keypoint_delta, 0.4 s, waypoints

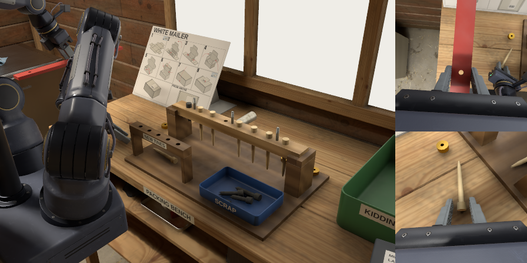R -270 636 1128, 63 74 22, 33 0 -94, 31. L -438 399 1249, 29 91 31, 72 0 -69, 36. Base. Camera 1492, -2 48 88, 100 4 0

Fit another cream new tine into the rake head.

R500500500508500478493500521 L501499501490502505508501490 B500500500
